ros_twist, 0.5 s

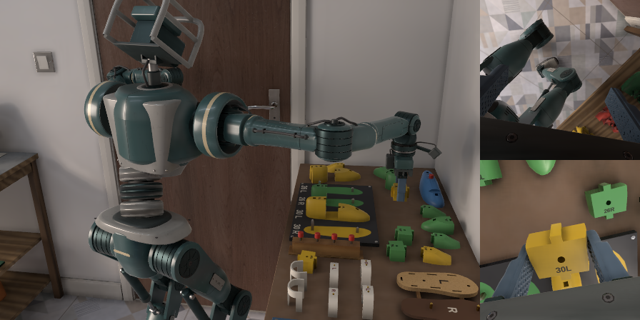R 320 -638 113, 0 0 -100, -95 -32 0, 57. L 250 120 202, 0 -1 -100, 70 -71 1, 110. Base. Camera -978 -927 716, 78 51 -36, 53 -85 -4

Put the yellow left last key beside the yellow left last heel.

right_twist: {linear: {x: -0.058, y: 0.249, z: 0.012}, angular: {x: 0.00, y: 0.00, z: 0.07}}
right_gripper: {position: 0.044}
left_twist: {linear: {x: 0.000, y: 0.000, z: 0.000}, angular: {x: 0.00, y: 0.00, z: 0.00}}
left_gripper: {position: 0.110}
cmd_vel: {linear: {x: 0.000, y: 0.000}, angular: {z: 0.000}}
